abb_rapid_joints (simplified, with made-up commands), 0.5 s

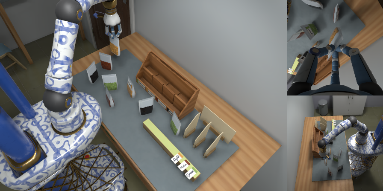R joints -27 33 1 77 0 70 24, 529 250 297, -1 0 -100, 100 7 -1, 0, tips 0 -9 146, 6 4 145, -7 4 145. Torso joints 565. Base. Camera -39 -634 1078, 41 46 -79, 74 -67 0
MoveAbsJ [-27.2,33.4,1.2,76.9,-0.4,69.9,24.2], v10, fine, tool0;
g_MoveTo 0.0;
Set_thumb [0.0,-8.9,146.2];
Set_index [6.1,4.1,145.3];
Set_middle [-6.6,4.1,145.2];
Set_torso [565.2];
Set_base [0.0,0.0,0.0];

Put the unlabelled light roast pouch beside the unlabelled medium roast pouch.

MoveAbsJ [-27.3,33.2,1.1,77.3,-0.3,69.7,24.8], v50, fine, tool0;
Set_thumb [0.0,1.8,140.6];
Set_index [-1.6,-4.8,138.9];
Set_middle [1.0,-4.6,139.6];
Set_base [-15.2,-19.6,0.0];
